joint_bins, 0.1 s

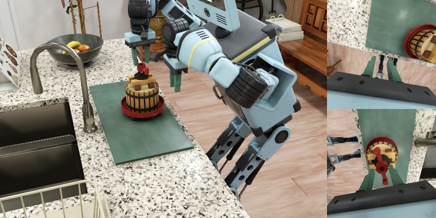R joints 160 7 -107 76 -47 92 143, 477 -2 245, 0 0 -100, 98 17 0, 41. L joints 147 47 -84 111 -60 107 -108, 408 210 226, -1 -1 -100, 4 -100 1, 32. Torso joints 389. Base. Camera 801 1272 814, -27 -81 -52, -95 31 0

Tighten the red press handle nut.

130 131 129 134 129 127 132 2 128 128 128 128 128 128 128 74 128 128 128 128
